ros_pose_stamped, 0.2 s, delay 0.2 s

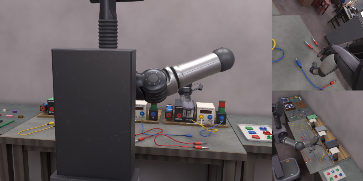R 372 -298 95, 20 3 -98, -96 -19 -21, 12, tips 14 22 91, 14 56 92, 5 37 62, -8 34 56. Base. Camera -897 -240 469, 97 14 -19, 15 -99 1
pose: {position: {x: 0.3723, y: -0.2978, z: 0.0946}, orientation: {x: -0.768, y: 0.633, z: -0.068, w: 0.078}}
gripper: {position: 0.0119}
thumb: {thumb_x: 0.0144, thumb_y: 0.0221, thumb_z: 0.0907}
index: {index_x: 0.0143, index_y: 0.0563, index_z: 0.0916}
middle: {middle_x: 0.0052, middle_y: 0.0369, middle_z: 0.0620}
ring: {ring_x: -0.0081, ring_y: 0.0339, ring_z: 0.0557}
base: {forward: 0.0000, left: 0.0000, turn_left: 0.000}

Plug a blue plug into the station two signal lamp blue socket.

pose: {position: {x: 0.3827, y: -0.2757, z: 0.0351}, orientation: {x: -0.675, y: 0.731, z: -0.074, w: 0.069}}
gripper: {position: 0.0125}
thumb: {thumb_x: 0.0144, thumb_y: 0.0213, thumb_z: 0.0908}
index: {index_x: 0.0140, index_y: 0.0562, index_z: 0.0913}
middle: {middle_x: 0.0054, middle_y: 0.0367, middle_z: 0.0619}
ring: {ring_x: -0.0081, ring_y: 0.0339, ring_z: 0.0558}
